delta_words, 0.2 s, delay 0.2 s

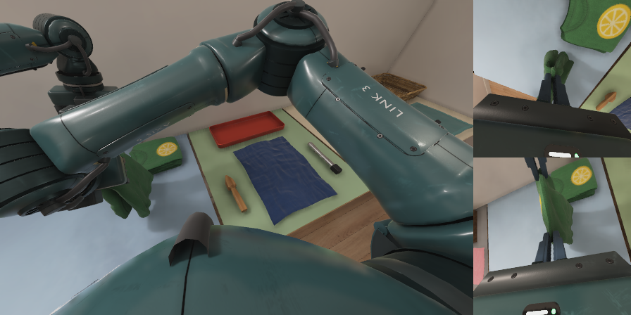R -277 273 184, -42 77 48, 88 21 44, 7. L -339 269 313, -14 97 -19, 87 21 44, 7. Base. Head -12 48. Camera 507, 0 74 67, 100 0 0

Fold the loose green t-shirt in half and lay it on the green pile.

R left 2 down 1 near 2 close 1 L left 2 down 1 near 3 close 1 B500500500
